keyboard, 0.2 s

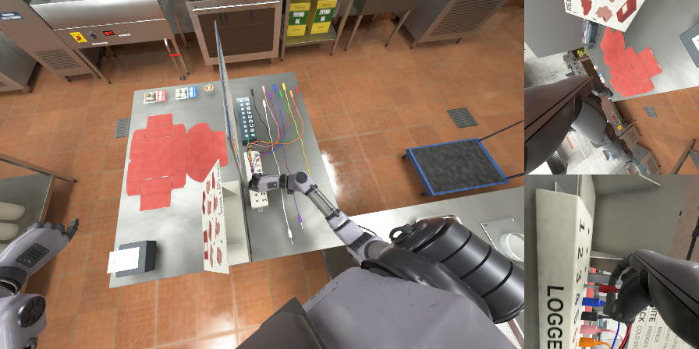R -45 759 277, -68 42 60, -73 -27 -63, 2, tips 16 34 108, 22 57 109, 5 46 62, -12 44 56, -28 40 51. L -573 490 19, -77 49 40, -59 -33 -74, 71, tips 15 12 123, 26 -104 124, 5 -44 74, -11 -40 66, -27 -37 59. Base. Head -34 69. Camera 843, 0 93 36, 100 0 0

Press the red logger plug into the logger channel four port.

R> f3 s2 x2
